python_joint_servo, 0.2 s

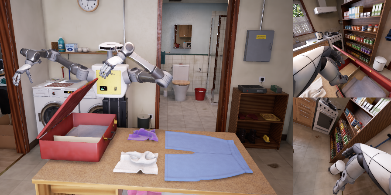R joints 80 135 -75 110 -82 62 -152, 378 -600 352, 0 0 -100, 87 -50 0, 104, tips 9 -10 133, 25 112 135, 7 113 135, -11 113 131. L joints 75 58 -26 121 88 -82 66, 570 88 469, -10 -45 -89, -93 37 -8, 41, tips 14 -24 134, 25 -80 136, 7 -81 135, -11 -79 131. Torso joints 686. Base. Camera 2043 484 729, -96 -8 -27, -8 100 1
right.servo_j([1.390, 2.360, -1.306, 1.921, -1.439, 1.088, -2.659])
right.gripper.move(0.104)
right.move_thumb(0.009, -0.010, 0.133)
right.move_index(0.025, 0.112, 0.135)
right.move_middle(0.007, 0.113, 0.135)
right.move_ring(-0.011, 0.113, 0.131)
left.servo_j([1.313, 1.007, -0.454, 2.110, 1.544, -1.433, 1.154])
left.gripper.move(0.041)
left.move_thumb(0.014, -0.024, 0.134)
left.move_index(0.025, -0.080, 0.136)
left.move_middle(0.007, -0.081, 0.135)
left.move_ring(-0.011, -0.079, 0.131)
torso.move(0.686)
base.move(0.000, 0.000, 0.000)

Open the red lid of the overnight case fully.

right.servo_j([1.389, 2.360, -1.306, 1.921, -1.441, 1.087, -2.658])
left.servo_j([1.231, 1.036, -0.399, 2.143, 1.562, -1.378, 1.239])
left.gripper.move(0.032)
left.move_thumb(0.015, -0.028, 0.134)
left.move_index(0.025, -0.074, 0.136)
left.move_middle(0.007, -0.076, 0.135)
left.move_ring(-0.011, -0.074, 0.131)
